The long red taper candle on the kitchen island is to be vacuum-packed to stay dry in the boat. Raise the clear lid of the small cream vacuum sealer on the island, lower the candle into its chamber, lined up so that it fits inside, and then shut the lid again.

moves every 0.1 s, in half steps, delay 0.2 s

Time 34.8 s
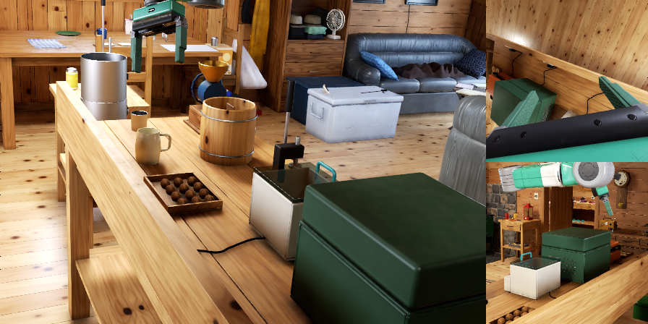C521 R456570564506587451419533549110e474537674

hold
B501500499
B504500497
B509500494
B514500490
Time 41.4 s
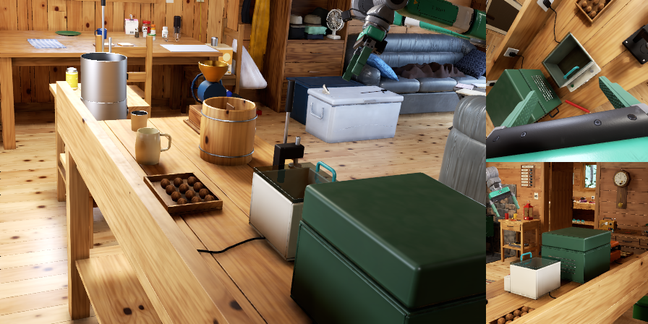C521 R574582641461587470500533594110e678549682

R488520499511482499500
R487526500515476500500e482488471
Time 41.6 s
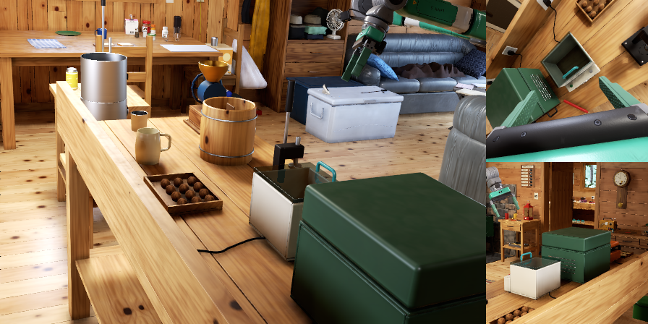C521 R573583641462588470497531595110e677549682

R482530499517470499500e476482463
R480536500519462498500e468484455
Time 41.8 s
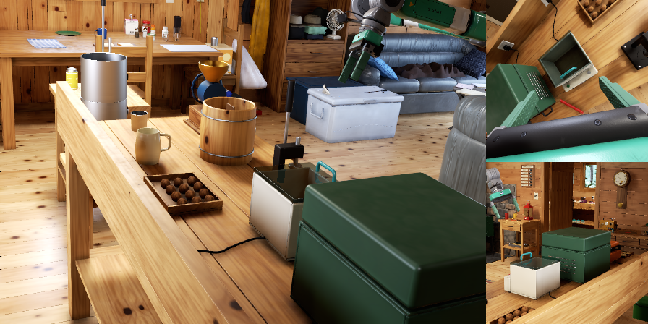C521 R572585641464589472490527596110e676549679

R478540501521456497500e462484451
R480546500520452495500e454482448
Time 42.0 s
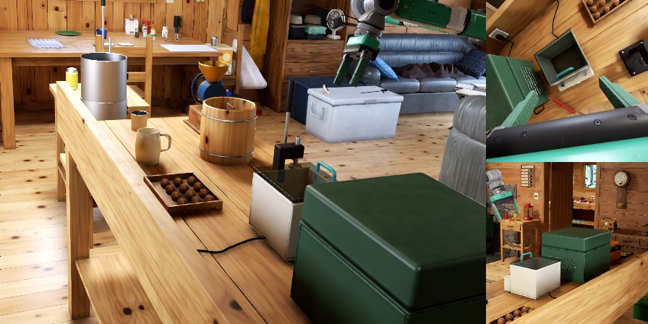C521 R570589641468591474479520596110e673547676

R480550500517448494500e454482448
R480550500515442493500e446478445
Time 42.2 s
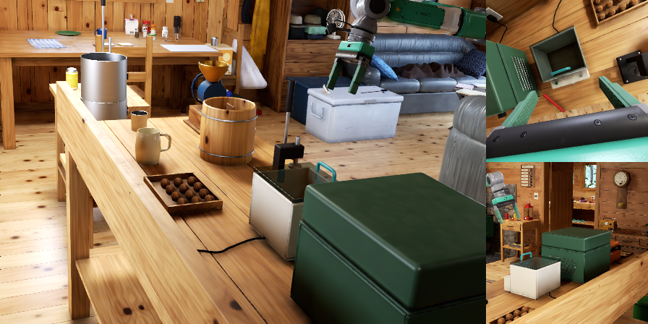C521 R568593641473593476463513592110e670546671

R482550499510438493500e439478444
R481548498506436493500e434480447
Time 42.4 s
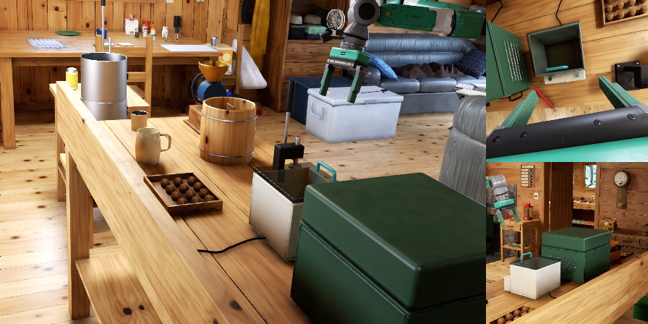C521 R566599641480595477446509584110e665544665

R483548497501434493500e430480449
R487546495497434493500e427476452
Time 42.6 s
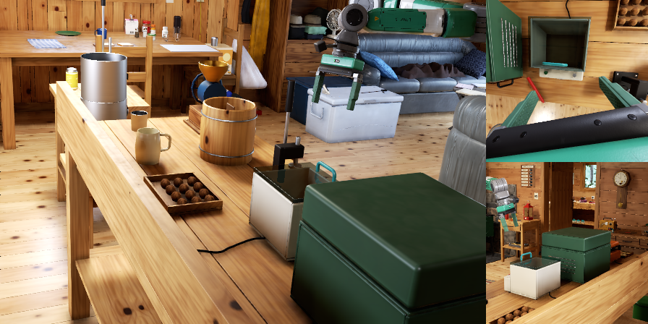C521 R564604641488596477429508570110e659542659

R488542492491434495500e423476456
R489538490486436498500e425476462
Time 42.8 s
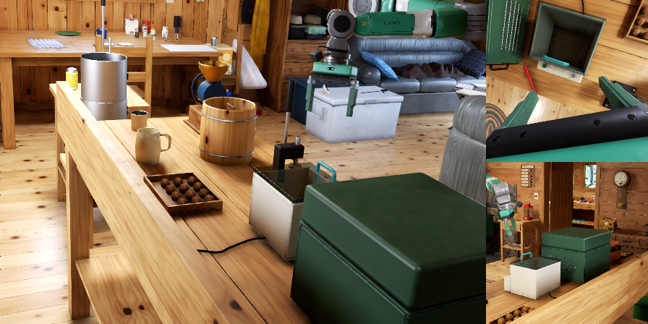C521 R562609640496597475415510551110e652540654

R490532487482442499500e426480468
R491526484478444501500e432478472
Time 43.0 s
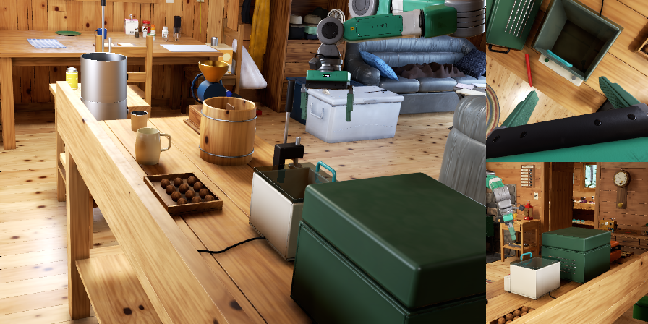C521 R561614639505596471405513529110e644537649

R491520484478448504500e434482477
R492516484476454505500e441480481
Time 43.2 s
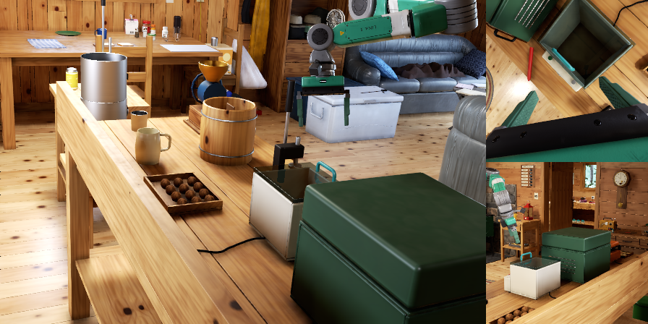C521 R560617638511594466401515507110e636535646

R492514484477460506500e445484486
R491510486479466507500e451486490
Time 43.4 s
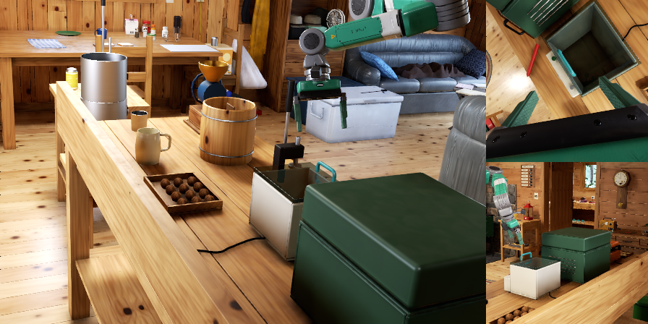C521 R559619636517591461402513488110e629533643

R492508488481470507500e458486491
R493504490483476506500e462490493
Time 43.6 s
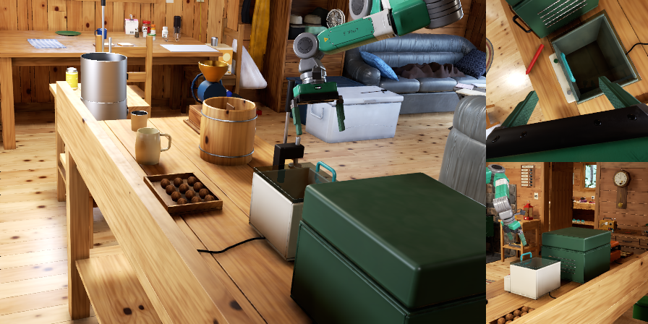C521 R558621634520588456404509473110e623532641

R496502491487484506500e472492497
R497500493491490504500e484494499
